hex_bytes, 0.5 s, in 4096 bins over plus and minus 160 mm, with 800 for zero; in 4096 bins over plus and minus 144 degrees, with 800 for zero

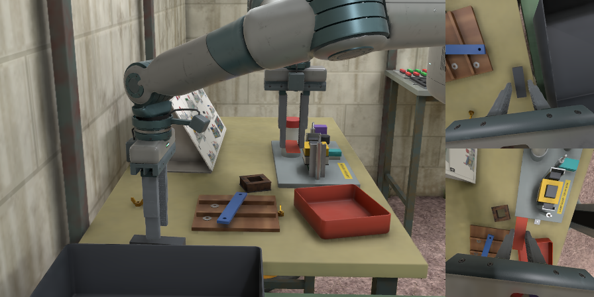R 152 333 1142, -1 100 -1, 100 1 -4, 29. L -119 410 879, 0 100 1, -13 1 -99, 45. Base. Camera 454, 0 29 96, 100 0 0

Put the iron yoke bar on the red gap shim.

C83A7975E800800800CA6800800800800800800A6D800800800
